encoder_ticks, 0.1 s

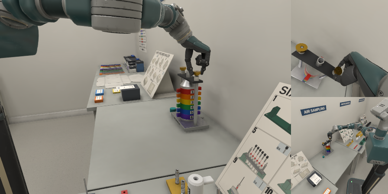R joints 67 70 -70 101 49 -70 63, 577 -371 243, 0 0 -100, 89 -45 0, 13, tips 16 27 125, 15 66 125, 6 45 69, -10 42 62, -21 41 56. Torso joints 751. Base. Camera -11 -833 388, 56 77 -31, 80 -60 -5
2811,2842,1248,3203,2609,1249,2763,13,16,27,125,15,66,125,6,45,69,-10,42,62,-21,41,56,751,0,0,2048

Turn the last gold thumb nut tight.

2811,2842,1248,3202,2609,1247,2763,14,18,25,124,14,68,125,6,45,69,-10,42,63,-21,41,56,751,0,0,2048
